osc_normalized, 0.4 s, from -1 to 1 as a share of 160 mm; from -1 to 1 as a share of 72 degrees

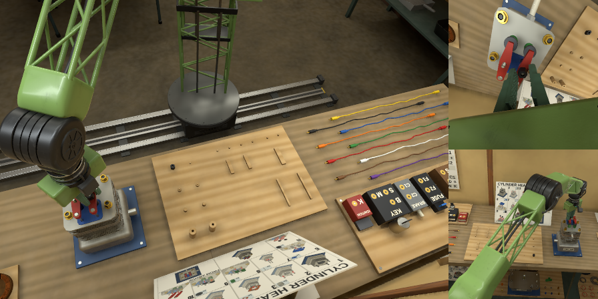R 1079 -279 229, 0 0 -100, -82 57 0, 22. Base. Camera 1339 -40 864, -53 9 -85, 4 100 9

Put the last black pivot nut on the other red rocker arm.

[0.001, 0.000, 0.020, 0.000, 0.000, 0.000, 0.43, 0.000, 0.000, 0.000]
